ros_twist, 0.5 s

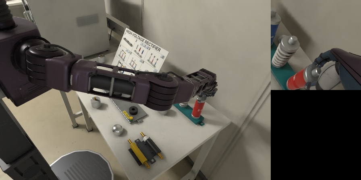R 581 -450 137, 0 -1 -100, 100 0 0, 37, tips 13 13 104, 20 63 105, 5 62 105, -8 33 50, -18 33 45. Base. Camera -66 -604 701, 56 50 -66, 66 -75 -1

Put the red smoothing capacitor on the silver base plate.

twist: {linear: {x: -0.015, y: 0.017, z: 0.060}, angular: {x: 0.00, y: 0.00, z: 0.00}}
gripper: {position: 0.022}
thumb: {thumb_x: 0.000, thumb_y: 0.000, thumb_z: 0.000}
index: {index_x: 0.000, index_y: 0.000, index_z: 0.000}
middle: {middle_x: 0.000, middle_y: 0.000, middle_z: 0.000}
ring: {ring_x: 0.000, ring_y: 0.002, ring_z: -0.003}
little: {little_x: -0.001, little_y: 0.002, little_z: -0.001}
cmd_vel: {linear: {x: 0.000, y: 0.000}, angular: {z: 0.000}}
